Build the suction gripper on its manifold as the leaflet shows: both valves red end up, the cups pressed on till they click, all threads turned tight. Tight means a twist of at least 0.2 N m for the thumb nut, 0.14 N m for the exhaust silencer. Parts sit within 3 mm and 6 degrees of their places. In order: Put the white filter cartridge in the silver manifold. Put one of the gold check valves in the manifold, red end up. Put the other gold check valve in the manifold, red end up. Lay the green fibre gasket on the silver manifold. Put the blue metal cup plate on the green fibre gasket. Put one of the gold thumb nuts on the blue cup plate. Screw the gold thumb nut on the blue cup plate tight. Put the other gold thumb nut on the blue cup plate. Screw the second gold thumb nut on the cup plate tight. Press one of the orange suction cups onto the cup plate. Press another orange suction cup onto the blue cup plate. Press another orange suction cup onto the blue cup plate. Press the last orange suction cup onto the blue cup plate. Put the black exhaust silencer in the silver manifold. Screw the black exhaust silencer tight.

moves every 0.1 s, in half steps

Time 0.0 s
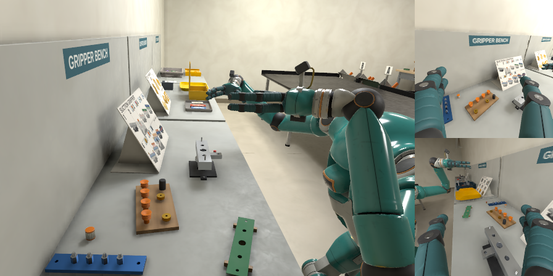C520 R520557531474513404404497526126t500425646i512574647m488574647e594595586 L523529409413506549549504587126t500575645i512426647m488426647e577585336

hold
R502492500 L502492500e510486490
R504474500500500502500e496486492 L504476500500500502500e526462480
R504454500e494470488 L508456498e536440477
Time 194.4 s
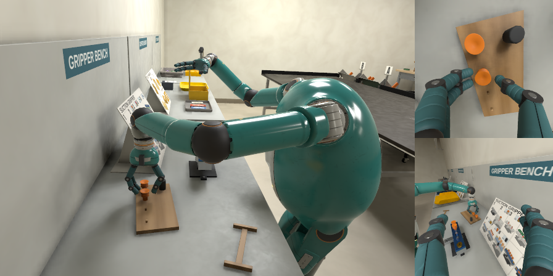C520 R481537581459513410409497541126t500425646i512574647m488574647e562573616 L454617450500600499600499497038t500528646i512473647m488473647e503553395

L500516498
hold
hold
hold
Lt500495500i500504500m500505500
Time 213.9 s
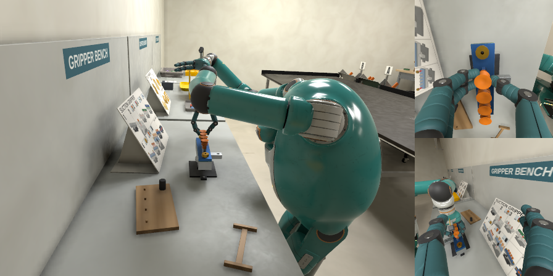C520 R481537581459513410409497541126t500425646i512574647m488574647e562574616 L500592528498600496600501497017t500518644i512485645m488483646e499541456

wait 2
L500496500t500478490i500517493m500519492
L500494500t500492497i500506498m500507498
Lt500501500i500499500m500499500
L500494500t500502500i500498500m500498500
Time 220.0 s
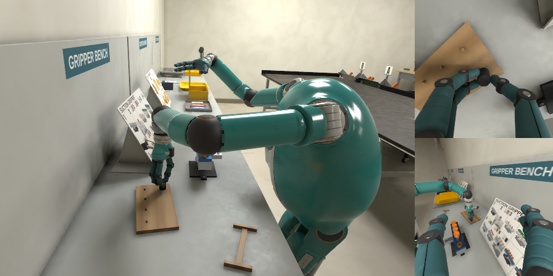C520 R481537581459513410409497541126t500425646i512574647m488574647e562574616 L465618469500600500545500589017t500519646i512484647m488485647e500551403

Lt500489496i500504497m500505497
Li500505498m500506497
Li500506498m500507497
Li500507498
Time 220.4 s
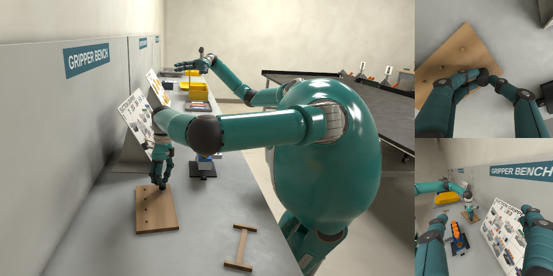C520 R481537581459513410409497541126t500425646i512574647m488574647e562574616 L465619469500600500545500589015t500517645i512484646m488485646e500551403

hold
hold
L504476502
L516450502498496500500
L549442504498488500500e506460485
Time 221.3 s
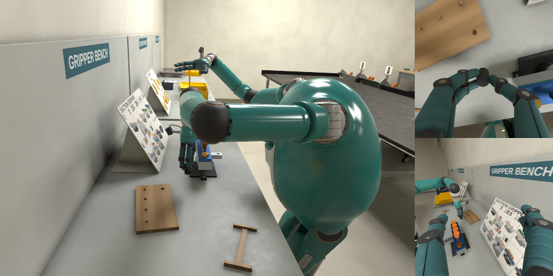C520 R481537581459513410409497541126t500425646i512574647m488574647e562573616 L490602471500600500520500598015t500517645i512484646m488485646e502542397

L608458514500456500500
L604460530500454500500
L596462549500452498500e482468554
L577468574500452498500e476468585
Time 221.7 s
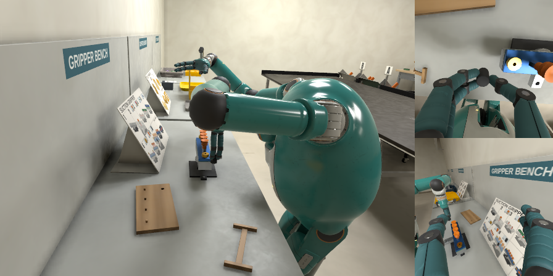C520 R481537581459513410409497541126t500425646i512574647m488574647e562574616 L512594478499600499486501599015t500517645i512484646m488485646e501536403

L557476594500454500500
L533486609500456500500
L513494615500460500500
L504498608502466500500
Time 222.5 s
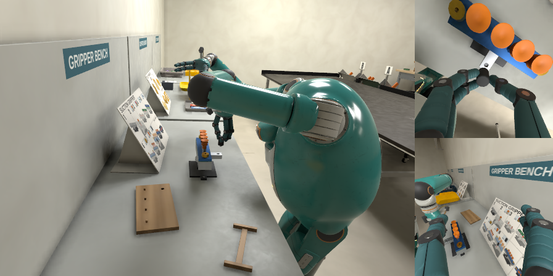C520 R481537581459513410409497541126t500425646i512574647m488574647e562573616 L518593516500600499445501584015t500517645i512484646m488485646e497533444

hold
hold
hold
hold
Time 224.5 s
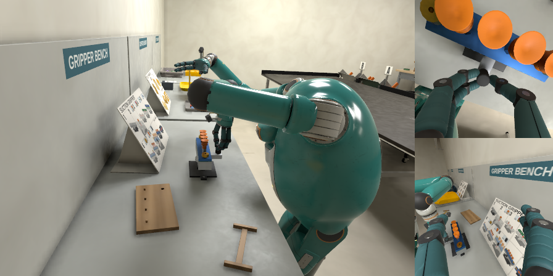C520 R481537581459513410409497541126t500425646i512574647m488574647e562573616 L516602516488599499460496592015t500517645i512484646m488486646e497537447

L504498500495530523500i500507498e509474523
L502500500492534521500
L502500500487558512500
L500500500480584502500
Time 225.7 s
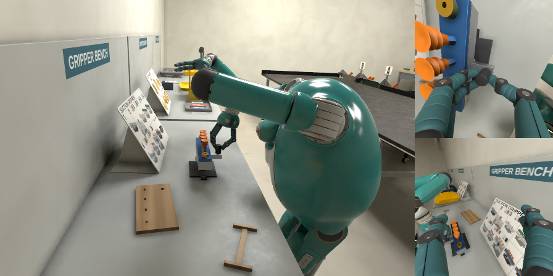C520 R481537581459513410409497541126t500425646i512574647m488574647e562574616 L517602516476597498597524508014t500515644i512483647m488485647e499531451

L498500500474600499500
L498500500474600499500
L498500500474600499500
L498500500473600497500
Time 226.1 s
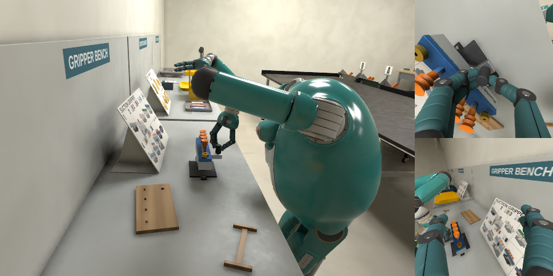C520 R481537581459513410409497541126t500425646i512574647m488574647e562574616 L517602515476597499575518437015t500516644i512484646m488485647e499530451

L498500500473600497500e504488502
L498500500474600499500
L500500500474600499500t500491497i500507498
L500500500475592497500t500492498i500506499m500505498
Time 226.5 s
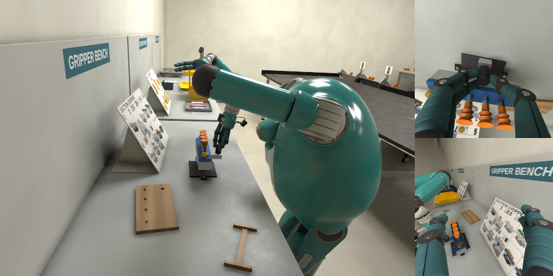C520 R481537581459513410409497541126t500425646i512574647m488574647e562573616 L517602515476597499512502401015t500517645i512485646m488486646e500528451

L500500500484558498500t500493498i500504499m500504499
Lt500492497i500505499
Lt500492497i500504499
hold
Lt500493498
L500498500t500498500i500501500m500501500
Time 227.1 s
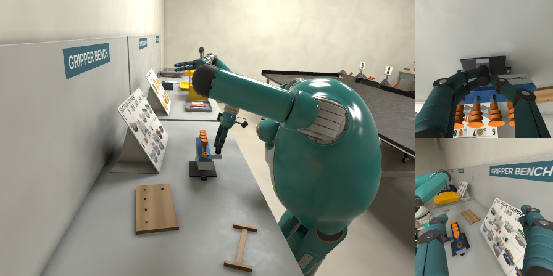C520 R481537581459513410409497541126t500425646i512574647m488574647e562573616 L516602515476597499496497400015t500518646i512485646m488486647e500528451

L500496500502490500500t500501500i500499500m500499500
L502496500510454501500t500502500i500498500m500498500
L502496500521420504500t500503499i500497500m500497499
L502496500525404503500t500504499i500496500m500497499
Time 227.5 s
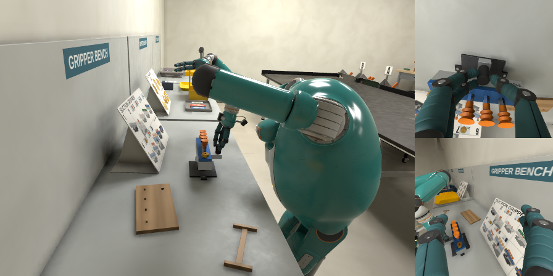C520 R481537581459513410409497541126t500425646i512574647m488574647e562573616 L517601516476597498527505404020t500520646i512483646m488483647e500528451

L502498500527400503500t500503500i500498500
L500500500527398503500
L500500502527398503500m500497500e500498502
L500500502527400503500i500499500
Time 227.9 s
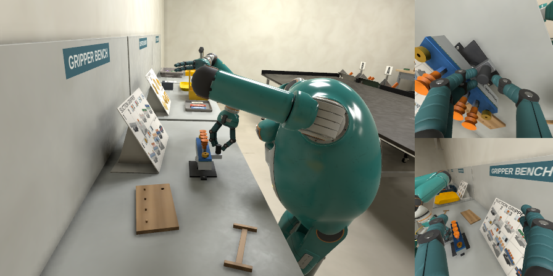C520 R481537581459513410409497541126t500425646i512574647m488574647e562573616 L517601516476597498585520451025t500523646i512481646m488481646e499528451

L502500502527400503500
L500500502527400503500
L500500502526398501500
L500502500526398501500
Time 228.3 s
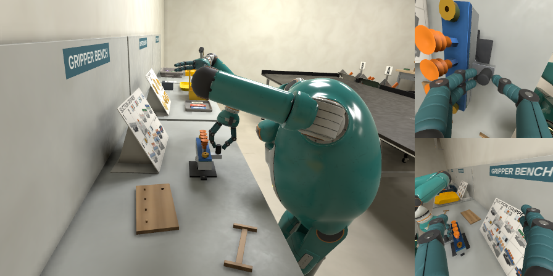C520 R481537581459513410409497541126t500425646i512574647m488574647e562573616 L517601516476597498594523526027t500523646i512480646m488479646e499529451

L500502500525400503500t500499500i500499501e500500502
L500500500525400503500
L498498502527398503500
L498500500527398503500
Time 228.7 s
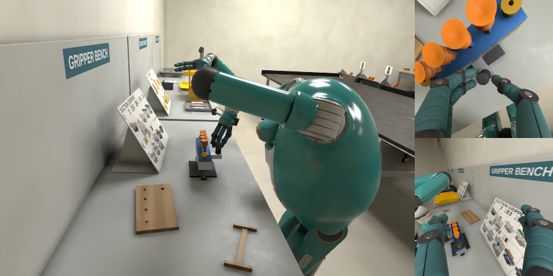C520 R481537581459513410409497541126t500425646i512574647m488574647e562573616 L517601516476597498549514586026t500522646i512479647m488479646e499530451

L498500500527400503500
L500500500527400503500
L500500500527400503500e500500500
L500500500527400503500
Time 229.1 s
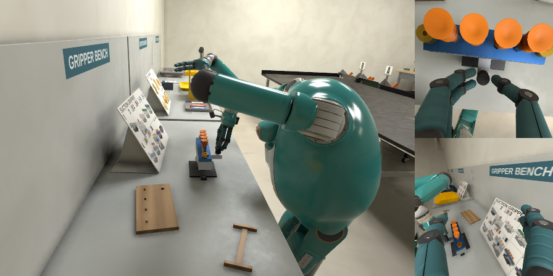C520 R481537581459513410409497541126t500425646i512574647m488574647e562574616 L517601516476597499477496597026t500522646i512479647m488479646e499531451

L498500500526398501500
L498502500526398501500
L498502498525400503500
L500502498525400503500
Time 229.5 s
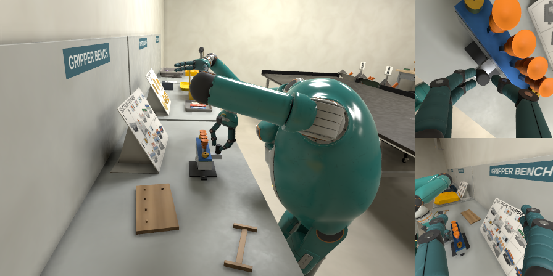C520 R481537581459513410409497541126t500425646i512574647m488574647e562574616 L516601516476597498417481553026t500522646i512479647m488479646e498533450

L500502500527398503500e500502500
L500504500527398503500
L500502498527400503500
L502504498526400501500
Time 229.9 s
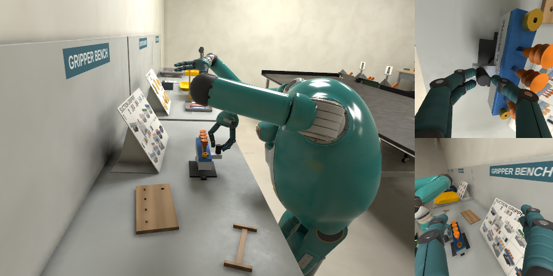C520 R481537581459513410409497541126t500425646i512574647m488574647e562573616 L516602516476597498405476478026t500522646i512479647m488479646e498534450

L502502498524406501500
L500502500514440502500
hold
hold
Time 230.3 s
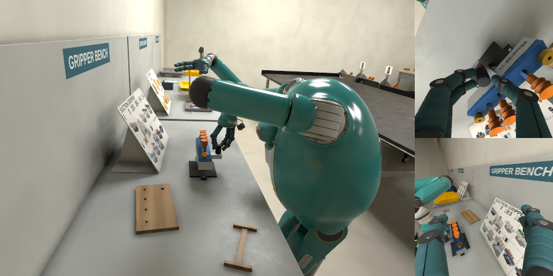C520 R481537581459513410409497541126t500425646i512574647m488574647e562573616 L516602516476597498425480436026t500522646i512479647m488479646e498536450

hold
L500500500500502500500t500494500i500506500m500505500
L500500500500504500500
L500498498498506498500t500494500i500506500
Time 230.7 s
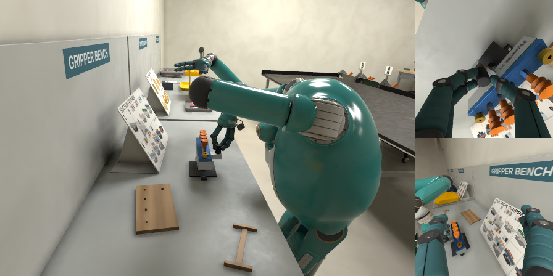C520 R481537581459513410409497541126t500425646i512574647m488574647e562573616 L516602515476597498424480438019t500519646i512482647m488482647e498536450

L500500500496514498500t500498499i500501499m500501500
L500500500488548499500t500495498i500504498m500502499
L500500502480584498500t500491496i500507497m500505498
L500500502475600497500
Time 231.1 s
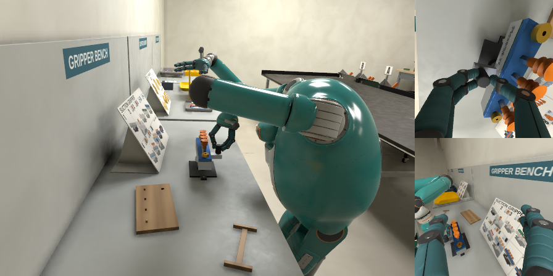C520 R481537581459513410409497541126t500425646i512574647m488574647e562573616 L516602515476597498405476478017t500518646i512484646m488483646e498535450

L500498502473604497500t500492497i500504499m500504499e504484502
L502498502473606497500
L502500502474604499500
L502500502474604499500
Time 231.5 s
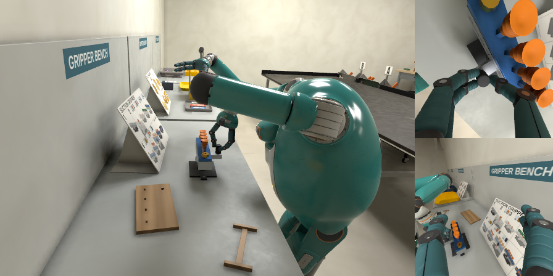C520 R481537581459513410409497541126t500425646i512574647m488574647e562573616 L516602516476597499418480555017t500517646i512484646m488483646e499533450

L502500502471606497500
L502500500471604497500
L502500500473604497500t500492497i500505498m500505498
L502500500474606499500t500491497i500506498
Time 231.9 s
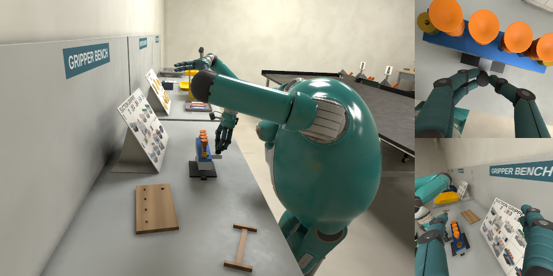C520 R481537581459513410409497541126t500425646i512574647m488574647e562573616 L516602516477597499482497598016t500516645i512484646m488483646e499532451

L502500498474606499500m500506498
L502500498472604499500
L502502498471604497500
L502502496471604497500i500507497
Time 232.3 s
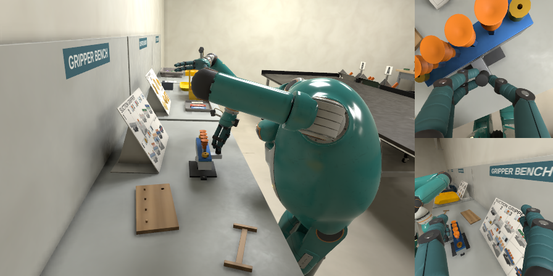C520 R481537581459513410409497541126t500425646i512574647m488574647e562573616 L517602516476597499556514581015t500515645i512483647m488483646e499531451

L500502496471604497500
L500502496472604499500
L500502496472604499500
L498502496472604499500t500494498i500509497m500508497e502488500
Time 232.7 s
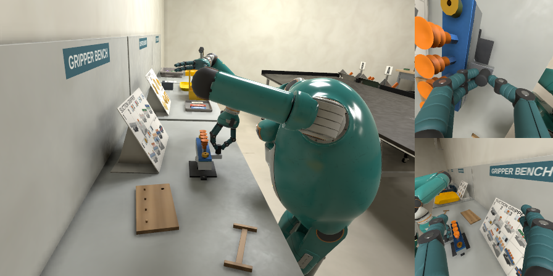C520 R481537581459513410409497541126t500425646i512574647m488574647e562573616 L517602516476597499596524515015t500515644i512483647m488482647e499530451

L496502496471604497500
L496500496471604497500
L496502498474604499500
L496502498474604499500
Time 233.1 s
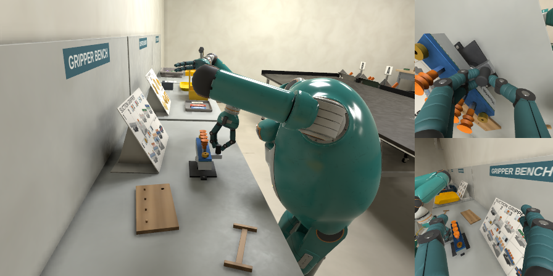C520 R481537581459513410409497541126t500425646i512574647m488574647e562573616 L517602515476597499577518439015t500516645i512485646m488483647e500528451

L498502498474604499500i500506498
L498502498471604497500
L498502500471606497500
L498500500474606499500
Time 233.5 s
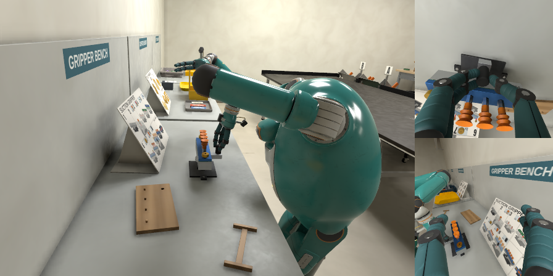C520 R481537581459513410409497541126t500425646i512574647m488574647e562573616 L517602515477597499511501401015t500517645i512485645m488484646e500528451

L498500500476598499500
L498500498484560500500i500503500m500504498
L498500498492522501500t500493498i500502500m500503499
hold
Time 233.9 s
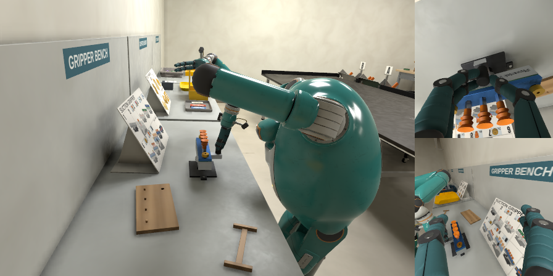C520 R481537581459513410409497541126t500425646i512574647m488574647e562573616 L517602515476597499474492404016t500517646i512485646m488484646e500527450

L500502500m500504499
L500502500500498500500t500494498m500503499
L500498500t500498499i500501500m500501500
L500496500502490500500t500501500i500499500m500499500
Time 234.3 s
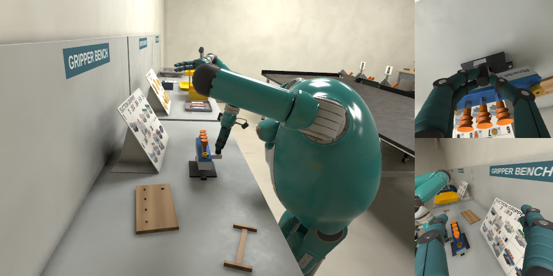C520 R481537581459513410409497541126t500425646i512574647m488574647e562573616 L517602515476597499476493403017t500518646i512484646m488484646e500527451

L500496500512454501500t500502500i500498500m500498500e502492502
L500496500522416501500t500503500i500497500m500497500
L500496500527398503500t500504500i500496500m500497500
L502498500527394503500m500498500
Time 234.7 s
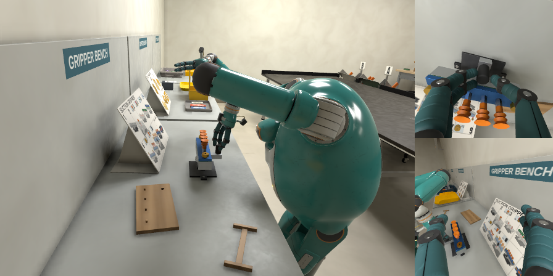C520 R481537581459513410409497541126t500425646i512574647m488574647e562573616 L517601515476597499536508407024t500521646i512481646m488481646e500526450

L502500502527394503500
L502500502527396503500m500499500
L500500502527396503500
L500500500529396503500i500499501e500498500
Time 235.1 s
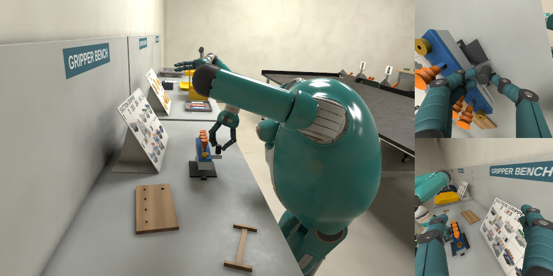C520 R481537581459513410409497541126t500425646i512574647m488574647e562573616 L517601516476597498590522462026t500522646i512480646m488480646e500528451

L500500500529394503500m500499501
L500500502527394503500
L500500502526396501500m500499500
L500500502529396503500
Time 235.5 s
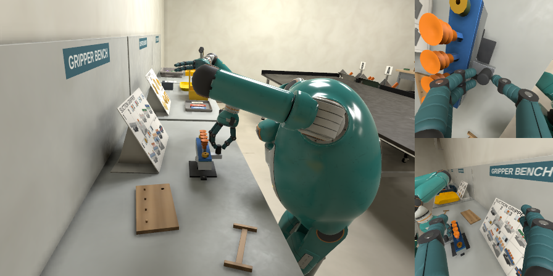C520 R481537581459513410409497541126t500425646i512574647m488574647e562574616 L517601516476597498589522541027t500522646i512478647m488479647e500528451

L500500500529394503500e500500500
L500500500527396503500
L498500500527396503500
L498500502527394503500
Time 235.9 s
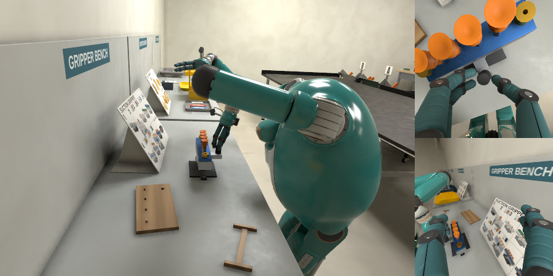C520 R481537581459513410409497541126t500425646i512574647m488574647e562574616 L517601516476597498532510594027t500522646i512478647m488478646e499528451

L498500502529394503500
L500500500529396503500
L500500498526396501500e500500498
L500500498526396501500
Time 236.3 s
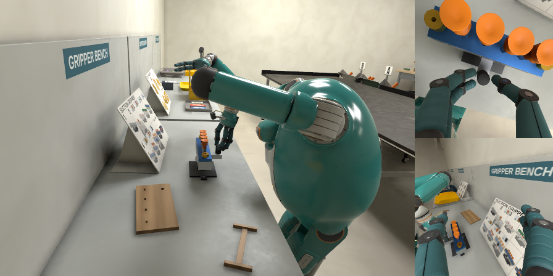C520 R481537581459513410409497541126t500425646i512574647m488574647e562574616 L517601516476597498456491589027t500522646i512478647m488478646e499530451

L498500500527394503500
L498502500527394503500
L500504498527396503500
L500504498527396503500
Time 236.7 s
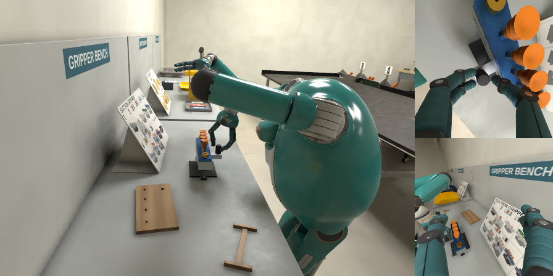C520 R481537581459513410409497541126t500425646i512574647m488574647e562574616 L516602516476597498407478530027t500522646i512478647m488478646e499531451

L500502498529394503500e500504498
L500502500529394503500
L500504500527396503500
L502504500524402501500
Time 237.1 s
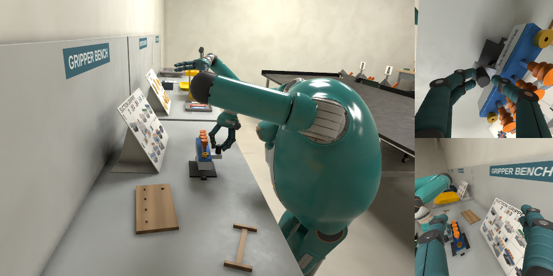C520 R481537581459513410409497541126t500425646i512574647m488574647e562573616 L516602516476597498415478452027t500522646i512478647m488478646e498532450

L500500500516438500500
L500500498506478501500
hold
hold
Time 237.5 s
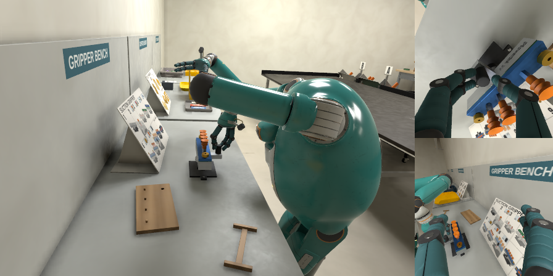C520 R481537581459513410409497541126t500425646i512574647m488574647e562573616 L516602515476597499426481436027t500522646i512478647m488478646e498533450

L500500500500502500500t500495500i500505500m500504501
L502500502498504500500t500494500
L502500502498506498500t500494500i500506500m500505500
L500500500496514498500t500498499i500501499m500501499
